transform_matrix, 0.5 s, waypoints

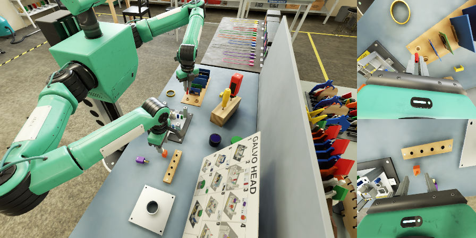R 469 -272 82, 1 0 -100, 1 -100 0, 42. L 459 107 93, 0 0 -100, 71 71 0, 11. Base. Camera 669 -586 666, -24 61 -75, 94 33 -3
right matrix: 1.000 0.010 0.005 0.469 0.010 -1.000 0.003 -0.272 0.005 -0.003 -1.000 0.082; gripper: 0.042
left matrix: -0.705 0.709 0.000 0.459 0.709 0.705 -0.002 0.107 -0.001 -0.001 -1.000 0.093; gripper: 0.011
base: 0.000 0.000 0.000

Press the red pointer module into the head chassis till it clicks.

right matrix: 1.000 0.010 0.005 0.469 0.010 -1.000 0.004 -0.273 0.005 -0.004 -1.000 0.082
left matrix: -0.705 0.709 0.004 0.444 0.709 0.705 -0.001 -0.078 -0.003 0.002 -1.000 0.111; gripper: 0.000
